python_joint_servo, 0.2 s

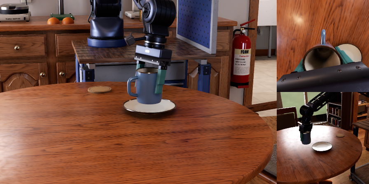R joints -85 62 15 56 -25 61 74, 146 897 116, 16 8 -98, 49 -87 1, 79. Camera 432 2145 447, -19 -95 -26, -98 20 0
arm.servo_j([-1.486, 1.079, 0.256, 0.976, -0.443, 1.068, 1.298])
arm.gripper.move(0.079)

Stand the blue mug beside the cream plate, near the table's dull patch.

arm.servo_j([-1.533, 1.196, 0.258, 0.785, -0.447, 1.126, 1.262])
arm.gripper.move(0.069)
